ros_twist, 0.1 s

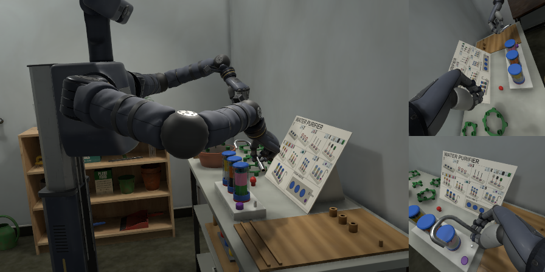R 518 1 201, -27 47 -84, 92 38 -9, 4, tips 15 38 124, 23 57 125, 6 56 125, -10 42 56, -22 41 51. L 478 402 312, 0 0 -100, -64 77 0, 0, tips 15 -42 124, 23 -51 125, 6 -51 125, -10 -41 60, -21 -41 55. Base. Camera 403 -1098 502, -5 98 -20, 100 4 -5

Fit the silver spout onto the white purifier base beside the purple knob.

right_twist: {linear: {x: -0.022, y: 0.071, z: 0.032}, angular: {x: 0.54, y: 0.37, z: 0.33}}
right_gripper: {position: 0.000}
right_thumb: {thumb_x: 0.000, thumb_y: 0.000, thumb_z: 0.000}
right_index: {index_x: 0.000, index_y: 0.000, index_z: 0.000}
right_middle: {middle_x: 0.000, middle_y: 0.000, middle_z: 0.000}
right_ring: {ring_x: 0.000, ring_y: 0.000, ring_z: 0.000}
right_little: {little_x: 0.000, little_y: 0.000, little_z: 0.000}
left_twist: {linear: {x: 0.000, y: 0.000, z: 0.000}, angular: {x: 0.00, y: 0.00, z: 0.00}}
left_gripper: {position: 0.000}
left_thumb: {thumb_x: 0.000, thumb_y: 0.000, thumb_z: 0.000}
left_index: {index_x: 0.000, index_y: 0.000, index_z: 0.000}
left_middle: {middle_x: 0.000, middle_y: 0.000, middle_z: 0.000}
left_ring: {ring_x: 0.000, ring_y: 0.000, ring_z: 0.000}
left_little: {little_x: 0.000, little_y: 0.000, little_z: 0.000}
cmd_vel: {linear: {x: 0.000, y: 0.000}, angular: {z: 0.00}}
